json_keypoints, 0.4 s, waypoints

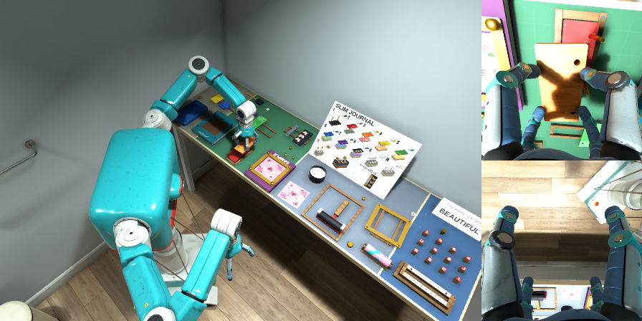R 352 -300 248, 1 -1 -100, 0 100 -1, 126, tips 0 -73 123, 72 0 123, 0 72 123, -72 0 123. L 440 341 89, 0 1 -100, -100 -6 0, 69, tips 0 39 123, 43 0 123, 0 -43 124, -42 0 123. Base. Camera 379 -676 1194, 2 63 -77, 100 -4 -1
{"right": {"points": [351.3, -299.4, 368.0, 352.2, -373.0, 248.3, 352.2, -226.9, 247.6], "thumb": [0.0, -72.6, 123.2], "index": [72.4, 0.0, 123.3], "middle": [0.0, 72.4, 123.3], "ring": [-72.4, 0.0, 123.3]}, "left": {"points": [439.4, 340.5, 209.3, 395.4, 338.6, 89.2, 483.9, 344.0, 89.4], "thumb": [0.0, 39.1, 123.2], "index": [43.4, 0.0, 123.2], "middle": [0.0, -42.9, 123.5], "ring": [-41.8, 0.0, 123.2]}, "base": [0.0, 0.0, 0.000]}

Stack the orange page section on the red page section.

{"right": {"points": [351.4, -299.2, 367.9, 352.3, -372.9, 248.3, 352.3, -226.8, 247.5]}, "left": {"points": [436.2, 336.5, 209.0, 398.6, 337.5, 89.2, 472.3, 336.7, 88.7], "thumb": [0.0, 12.4, 113.4], "index": [4.5, 0.0, 108.2], "middle": [0.0, -4.1, 108.5], "ring": [-3.0, 0.0, 108.2]}, "base": [0.1, 0.0, 0.000]}
